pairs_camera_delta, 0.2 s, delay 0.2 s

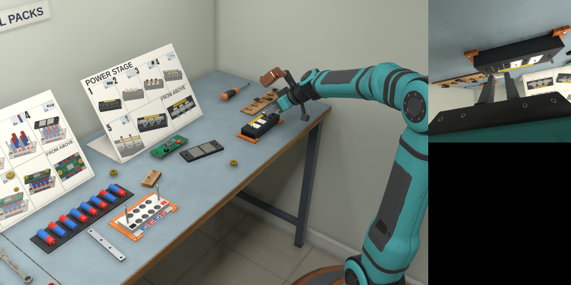R 210 -119 1606, -56 33 76, -63 43 -65, 21. Camera 850, -1 -84 -55

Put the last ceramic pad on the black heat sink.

position x=+0 y=+4 z=+1 rotation rx=-0.1 ry=+0.1 rz=-0.1 grip=-4
